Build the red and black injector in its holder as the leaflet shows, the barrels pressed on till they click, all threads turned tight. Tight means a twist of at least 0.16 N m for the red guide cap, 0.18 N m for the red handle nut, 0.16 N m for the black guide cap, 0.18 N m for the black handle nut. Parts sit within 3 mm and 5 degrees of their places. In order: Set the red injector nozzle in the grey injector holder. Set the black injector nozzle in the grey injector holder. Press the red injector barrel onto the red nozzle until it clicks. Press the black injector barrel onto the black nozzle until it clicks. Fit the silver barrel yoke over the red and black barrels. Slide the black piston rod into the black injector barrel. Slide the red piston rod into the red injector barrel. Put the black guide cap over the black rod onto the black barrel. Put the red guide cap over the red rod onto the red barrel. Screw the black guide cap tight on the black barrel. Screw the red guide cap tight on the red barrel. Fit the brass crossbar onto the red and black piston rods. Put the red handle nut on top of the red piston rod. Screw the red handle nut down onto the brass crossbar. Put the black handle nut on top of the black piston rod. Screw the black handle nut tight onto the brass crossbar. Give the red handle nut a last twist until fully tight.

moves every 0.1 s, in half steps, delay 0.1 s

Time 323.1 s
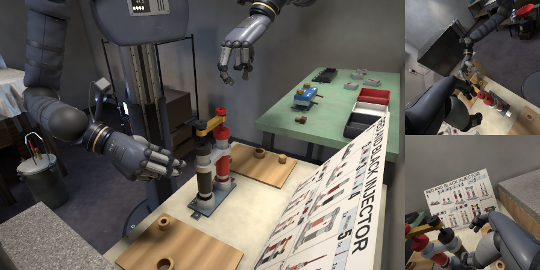C528 R475570358569557543553500415053t515513624i524580625m507580625r490540566l478539559e374550416 L515535393500600500584500554036t515479624i523428626m506428625r490460566l479461559e579490470

done
